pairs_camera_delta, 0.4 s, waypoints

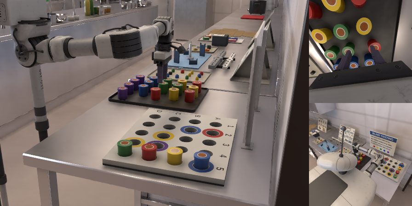R 33 -105 1459, -2 94 35, -30 32 -90, 56. Base. Camera 487, 2 -94 -34

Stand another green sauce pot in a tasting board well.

position x=+9 y=-10 z=+43 rotation rx=+0.2 ry=+0.1 rz=-0.3 | base forward=+0 left=+0 turn_left=+0.0
